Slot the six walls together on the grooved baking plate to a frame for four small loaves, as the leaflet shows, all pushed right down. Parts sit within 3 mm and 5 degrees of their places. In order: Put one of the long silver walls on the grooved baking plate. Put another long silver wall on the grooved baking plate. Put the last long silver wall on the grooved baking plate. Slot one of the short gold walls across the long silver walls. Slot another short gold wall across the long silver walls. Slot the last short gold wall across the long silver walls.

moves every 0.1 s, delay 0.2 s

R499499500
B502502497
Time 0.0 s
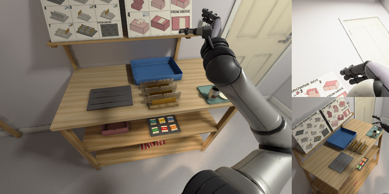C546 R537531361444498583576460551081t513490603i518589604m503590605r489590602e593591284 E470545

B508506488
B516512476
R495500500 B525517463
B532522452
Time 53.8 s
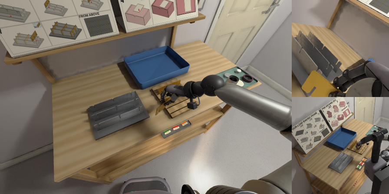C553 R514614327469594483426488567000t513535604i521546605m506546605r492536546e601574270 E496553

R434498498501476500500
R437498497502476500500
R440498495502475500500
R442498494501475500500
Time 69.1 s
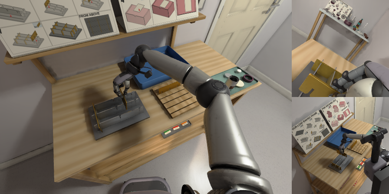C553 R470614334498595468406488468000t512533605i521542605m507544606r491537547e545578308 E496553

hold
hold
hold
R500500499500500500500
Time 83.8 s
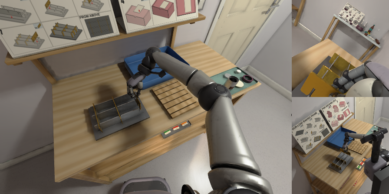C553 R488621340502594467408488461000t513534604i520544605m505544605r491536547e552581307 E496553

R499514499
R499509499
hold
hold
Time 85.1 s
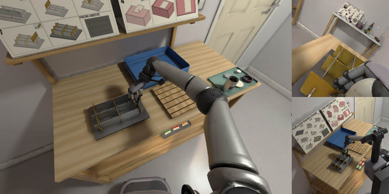C553 R488632339500594467408487463000t513533604i520544605m505544605r491536547e551586306 E496553

hold
R499503499
R499501499501500500500
hold
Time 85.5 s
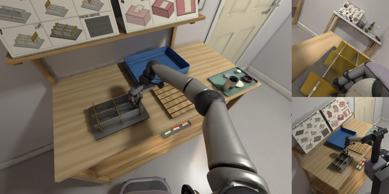C553 R488636339500594467408487463000t513533604i520544605m505544605r491536547e551587306 E496553

hold
Rt502514494i497492496m500493496
Rt501507497i499496498m500496498
Rt499500500i501500500m499500500
R499501499t500499500i501502500m500502500
Rt500498500i500503500m500503500
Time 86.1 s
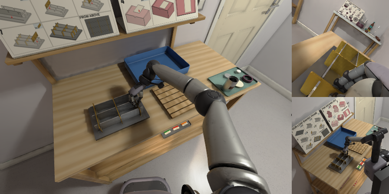C553 R488636339500595468408487462000t513533604i520544605m505545605r491536547e551587307 E496553

Rt500497500i500504500m500504500
Rt500495500i500506500m500506500r500499502
Rt500495500r500499504
Rt500497500r500499504
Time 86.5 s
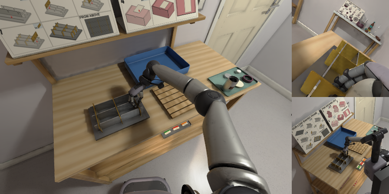C553 R488636339500595467408487462007t512529604i520549605m505549605r491536547e551587306 E496553

Rm500502500r500499505
Ri500501500r500499504
R499494499r500499504
R499484499
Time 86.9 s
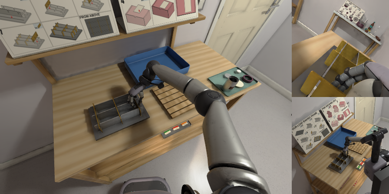C553 R488636339500595467408487462014t513526604i520552605m505553605r491534553e551587306 E496553

R500471498t500497500i500503500m500502500
R502460495e511486500
R506456487t500491500i500509500m500509500e521485497
R511456475t500489500i500512500m500512500e532485493
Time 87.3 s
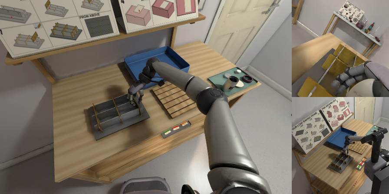C553 R488628339500595468408487462018t512524604i520554605m505554605r491534556e553584306 E496553

R516459465t500492500i500508500m500508500e540483489
R519461460t500488500i500512500m500512500
R517467463t500494500i500505500m500505500
R514473470t500488500i499512500m500512500
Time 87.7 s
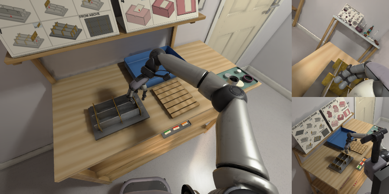C553 R492614330500595468408487462040t512513604i520566605m505566605r491534556e565578303 E496553

R509482480t500488500i499511500m500511500
R504490489m500510500
hold
hold
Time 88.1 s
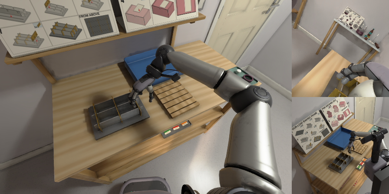C553 R496607322500595468408487463067t512500604i520579605m505579605r491534556e572574300 E496553

hold
R499500499
hold
hold
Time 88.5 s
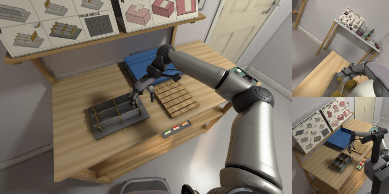C553 R496606321500595468408487462070t512498604i519580605m505581605r491534556e573574299 E496553

hold
hold
hold
hold
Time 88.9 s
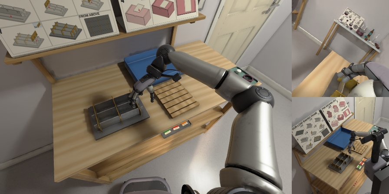C553 R496607321500595468408487462070t512498604i519580605m505581605r491534556e573574299 E496553

done
